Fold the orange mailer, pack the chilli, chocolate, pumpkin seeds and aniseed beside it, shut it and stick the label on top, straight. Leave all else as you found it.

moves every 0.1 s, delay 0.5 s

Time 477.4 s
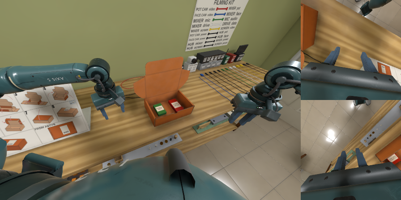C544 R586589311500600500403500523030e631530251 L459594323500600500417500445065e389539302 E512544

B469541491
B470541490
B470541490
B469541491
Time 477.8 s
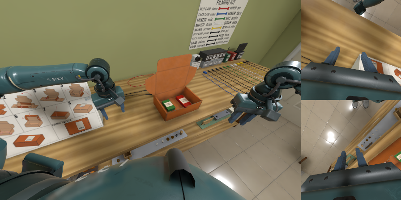C544 R586589311500600500403500523030e629530249 L459594323500600500417500445065e387539301 E512544

B469541491
B469541491
B470540490
B470540491
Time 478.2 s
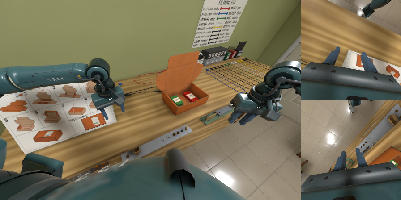C544 R586589311500600500403500523030e632530251 L459594323500600500417500445065e389539302 E512544

B471539491
B471539491
B472538491
B472537492
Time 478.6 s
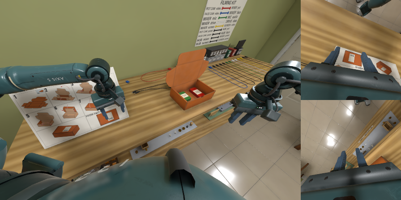C544 R587589311500600500403500523030e629530250 L459594323500600500417500445065e387539301 E512544

B473536492
B474535492
B475533492
B476532492
